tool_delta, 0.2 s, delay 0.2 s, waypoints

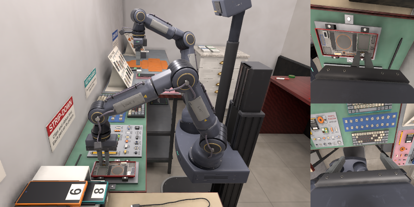R -83 280 1110, 0 100 0, -4 0 100, 110. L -183 568 619, 0 100 0, -100 0 -3, 12. Base. Camera 604, 2 44 90, 100 -3 0

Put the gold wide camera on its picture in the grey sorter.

R500500500 L501500499499500500496 B500500500
